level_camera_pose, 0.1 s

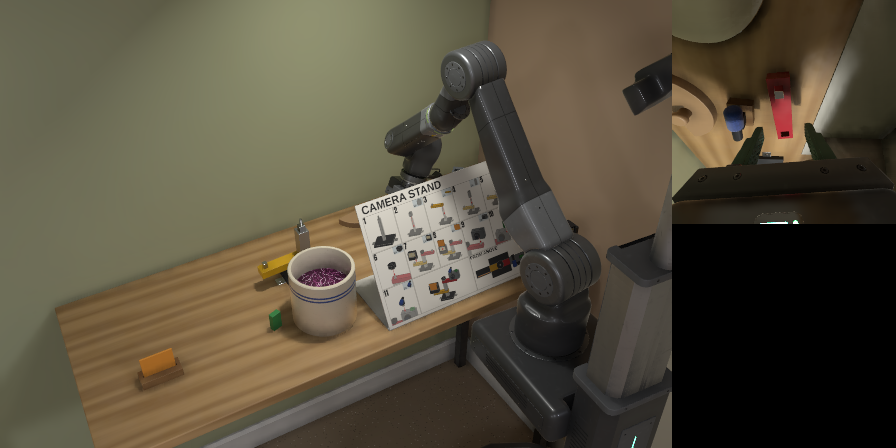R 101 1123 1493, -32 92 -24, 61 0 -79, 58. Base. Camera 1191, -3 60 80, 100 5 0
R525781623468592476561500421058 B500500500

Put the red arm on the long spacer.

R525781623468591475561500421058
